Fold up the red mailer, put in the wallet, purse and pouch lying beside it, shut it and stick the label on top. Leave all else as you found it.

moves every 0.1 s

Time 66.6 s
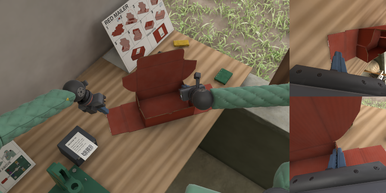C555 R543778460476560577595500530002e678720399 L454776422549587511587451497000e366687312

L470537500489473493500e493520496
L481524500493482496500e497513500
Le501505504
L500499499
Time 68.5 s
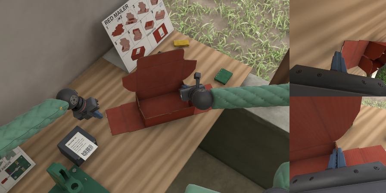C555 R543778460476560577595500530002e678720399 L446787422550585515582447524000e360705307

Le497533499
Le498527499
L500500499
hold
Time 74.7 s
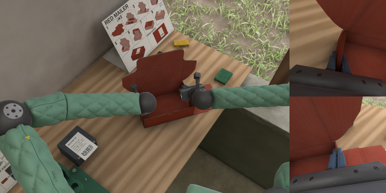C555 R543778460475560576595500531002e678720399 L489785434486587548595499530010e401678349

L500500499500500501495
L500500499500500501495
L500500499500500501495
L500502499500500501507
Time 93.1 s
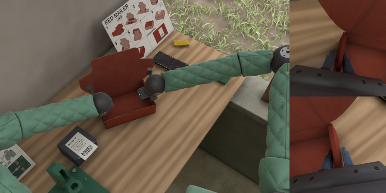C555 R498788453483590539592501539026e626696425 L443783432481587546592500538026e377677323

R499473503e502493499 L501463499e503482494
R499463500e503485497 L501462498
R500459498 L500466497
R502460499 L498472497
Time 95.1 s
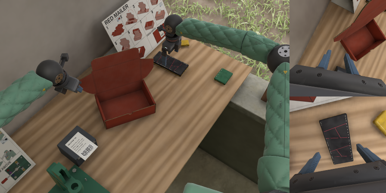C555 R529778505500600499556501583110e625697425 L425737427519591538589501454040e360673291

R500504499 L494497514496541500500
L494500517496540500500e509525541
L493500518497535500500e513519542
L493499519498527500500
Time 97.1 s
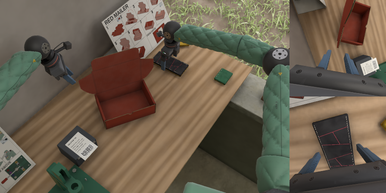C555 R528788507500600500556500583110e623702426 L421737438537592511537496407040e365684309

R500509499
R500505499
hold
hold
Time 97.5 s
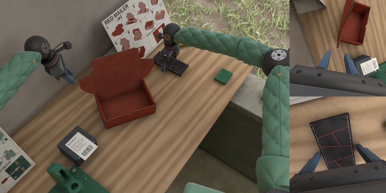C555 R528790507500600500556500583110e623703427 L421737438537592511537496407040e365684309

R500498499500500500469
hold
hold
hold
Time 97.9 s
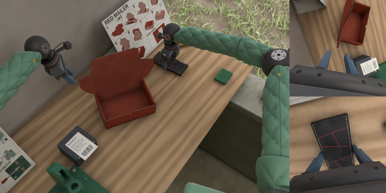C555 R528790507500600500556500583084e622703427 L421737438537592511537496407040e365684309

hold
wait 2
R500499498500500500493
R500491498500500500504
R501478499
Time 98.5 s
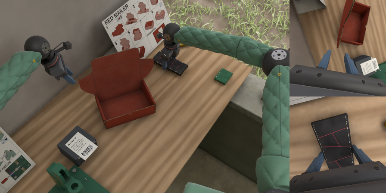C555 R528788507500600500556500583083e623703426 L421737438537592511537496407040e365684309

R501465499e491489501
R500461498e491486500
R499461498
R500463499
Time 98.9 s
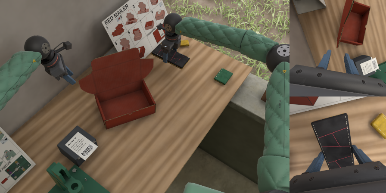C555 R528774507500600500556500583083e624696425 L421737438537592511537496407040e365684309

R500471499
R500485499
hold
hold
hold
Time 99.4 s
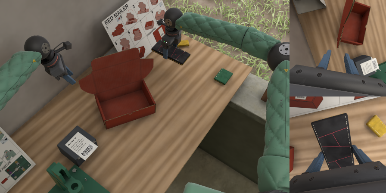C555 R528769507500600500556500583083e624693425 L421737438537592511537496407040e365684309

hold
R500497498
R500496498
R500496498
hold
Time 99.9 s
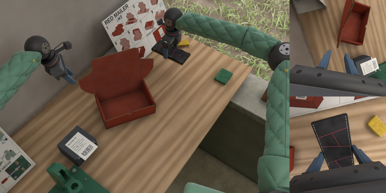C555 R528768507500600500556500583083e624693425 L421737438537592511537496407040e365684309

hold
R504487494501494500490
R509477485501488500500
R517479466500485500500
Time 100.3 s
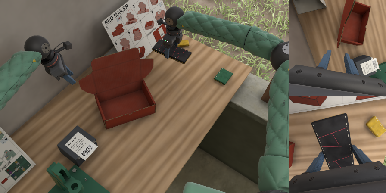C555 R529764505500600501549499587081e628691423 L421737438537592511537496407040e365684309

R523491449499485500500e534498489
R526498440500484500500e540500486
R524499439500485500500e537502486
R519499437499485500500e534504486
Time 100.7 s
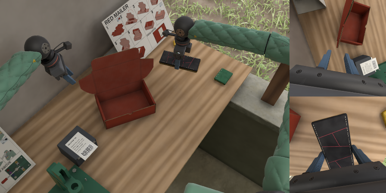C555 R539762482500600501529499596081e647690416 L421737438537592511537496407040e365684309

R509499437499485500500e523504490
R489499441499485499500e503501499
R468499448499485499500e481497509
R450499459499484500500e462495517
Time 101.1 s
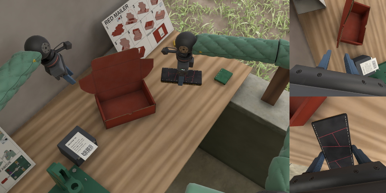C555 R535762459500600501508499600081e652689413 L421737438536592511537496407040e365684309

R441499469499484500500e449495521
R439498476500485500500e444495521
R437498476500485500500e440496520
R438498476500485501500e439499518
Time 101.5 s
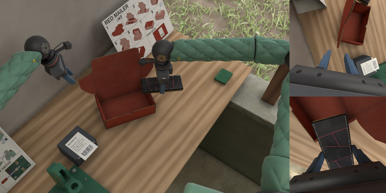C555 R511762449501600500486500599081e633686420 L421737438537592511537496407040e365684309

R437498476500485501500e437500516
R438499477500485500500
R441501479500486500500
R448513480500491500500
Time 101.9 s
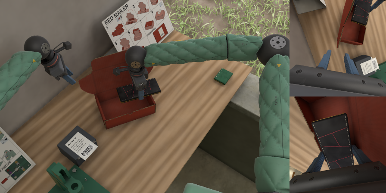C555 R485763440501600500466501594081e609685426 L421737438537592511537496407040e365684309

R458525484
R477532491e468519506
R493534497e483520505
R502534500e492520504
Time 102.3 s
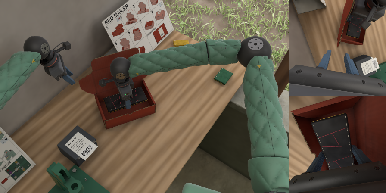C555 R473775436501600500463501593081e597690428 L420737438537592511537496407040e365684309

R503534499
R502524499
R501516499
R501510500
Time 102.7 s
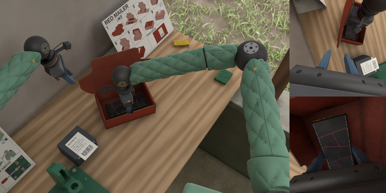C555 R473787436501600500463500593081e595696429 L420737438537592511537496407040e365684309

R501509499500500501513
R502505499
R502501500
hold
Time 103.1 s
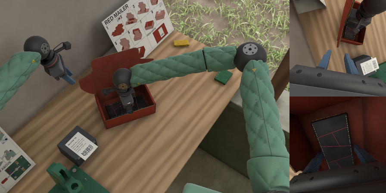C555 R474790436500600500463500593094e595698429 L420737438537592511537496407040e365684309

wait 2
R501499499
hold
R502499500
R502499500
hold
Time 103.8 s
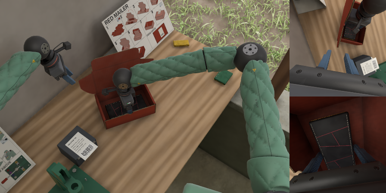C555 R474790436500600500463500593094e595698429 L420737438537592511537496407040e365684309

hold
R501480499
R501461500
R501449500e500478496
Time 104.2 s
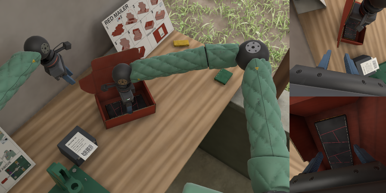C555 R474780436500600500463500593094e597695429 L420737438537592511537496407040e365684309

R504451500e501479496
R517454505
R532463512
R549477519501498499500
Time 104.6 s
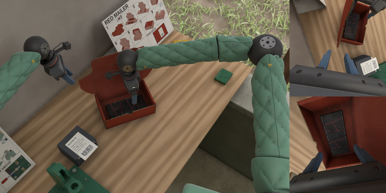C555 R482764439500600500463500593094e605686426 L420737438537592511537496407040e365684309

R557490522501496498500
R562497524502494497500e545506494
R562499524502492497500e543504492
R562499523503491496500e543504490
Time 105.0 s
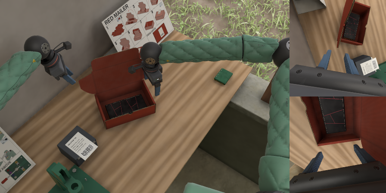C555 R507763449503600503454499589094e626686423 L421737438537592511537496407040e365684309

R561498524503490496500e541506489
R562498524503490496500e540507488
R561498524503490496500e538507487
R561498524503491496500
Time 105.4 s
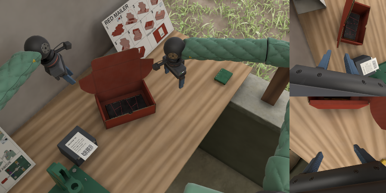C555 R533762459508599508441498581094e646687416 L421737438537592511537496407040e365684309

R560499523503491496500
R561498524504490495500e535509484
R560498524504490495500e533508483
R561498524503490496500e532509482
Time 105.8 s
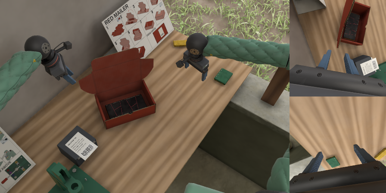C555 R558763469512598514431498572094e663691407 L421737438537592511537496407040e365684309

R560498523503491496500e531512482
R559498523503491496500e527510483
R558500523503491496500e525510483
R557506522503493497500e524513483
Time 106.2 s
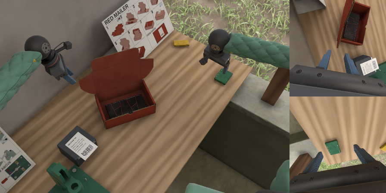C555 R583763479514597519422499562094e678695397 L421737438537592511537496407040e365684309

R554516521502495497500e520516486
R538535514e509516495
R518546507e497514505
R504534501e493509508
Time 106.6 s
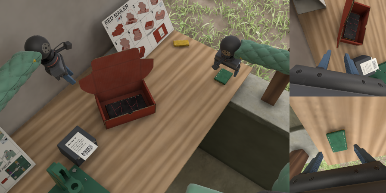C555 R597778484516597520420501560094e685702392 L421737438536592511537496407040e365685309

Re493503507
hold
hold
R500498498
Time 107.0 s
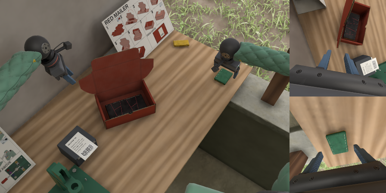C555 R597779484516597521420500560094e685703392 L421737438537592511537496407040e365684309

hold
R499499499
R498498499
hold
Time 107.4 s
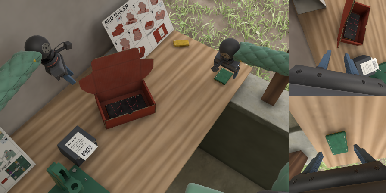C555 R596780484516597521420500560094e684703393 L421737438537592511537496407040e365684309

hold
hold
R499507500500500500497
R499516502
R499518501
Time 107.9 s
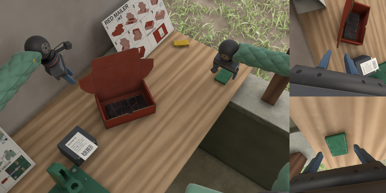C555 R596783484516597520420501560092e684704393 L421737438537592511537496407040e365684309

R500514500
R500511499
R500509499
R499505498
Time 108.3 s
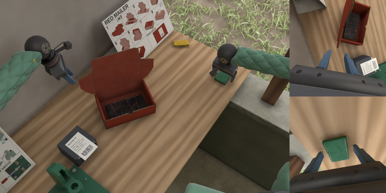C555 R596789485516597521420500560091e683705394 L421737438537592511537496407040e365684309

hold
hold
R500498499500500500463
hold
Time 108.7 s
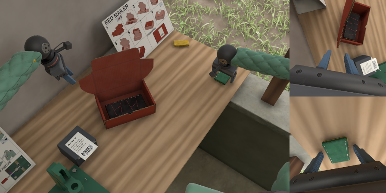C555 R596790485516597520420500560083e683706394 L421737438537592511537496407040e365684309

hold
hold
R500498498500500500497
hold
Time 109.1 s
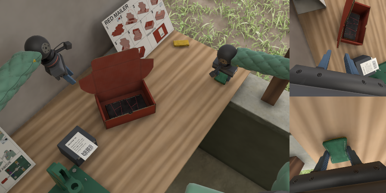C555 R596790484516597520420500560053e683706394 L421737438537592511537496407040e365684309

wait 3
R499498499
R499496499
R499484499e496494503
R500471499e498491501
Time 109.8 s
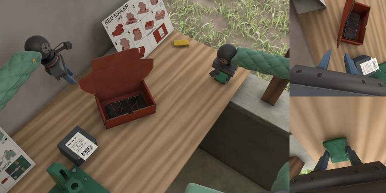C555 R596789485516597520420500560052e683705394 L421737438537592511537496407040e365684309

R500462499e496490502
R500462498e496490502
R499462498
R499465499
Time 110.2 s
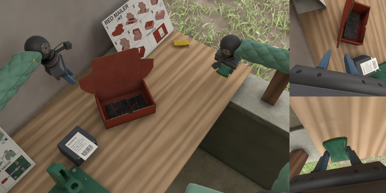C555 R596773484516597520420500560052e684701392 L421737438537592511537496407040e365684309

R500477499
R500490499
hold
hold
hold
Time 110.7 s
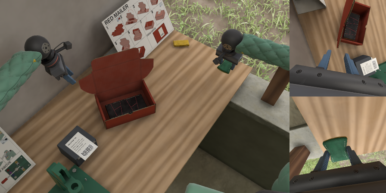C555 R596768485516597520420500560052e685700392 L421737438537592511537496407040e365684309

R483487492501503500500
R466478484501507500500
R450480479500508500500e468482524
R446491476500508500500e462483527
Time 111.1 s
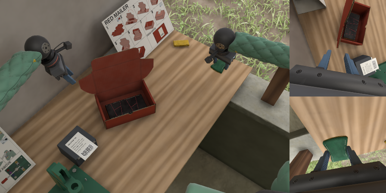C555 R584762480517597520425500566052e679696396 L421737438537592511537496407040e365684309

R443497476500508500500e460487528
R443499475500509500500e456489529
R443499475500509500500e453489529
R443498474500509500500e452489527
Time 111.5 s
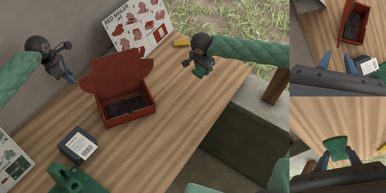C555 R561762471520596518433500574052e664690406 L421737438537592511537496407040e365684309

R442498474500508500500e449490526
R443498475500508500500e447492525
R443498475500508501500e446493523
R443498475500509501500e443495522
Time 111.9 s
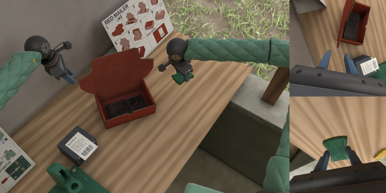C555 R537762461522596515443500582052e645686416 L421737438537592511537496407040e365684309

R442498475500509500500e441495520
R442498475500508500500e439496518
R443499475500508500500e441497515
R444498476500508501500e440499513
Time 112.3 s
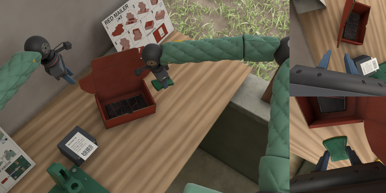C555 R514762452524596512453500588052e623683422 L421737438537592511537496407040e365684309

R443499475500508501500e438500511
R446502476500508500500
R453514479500505500500
R462524484
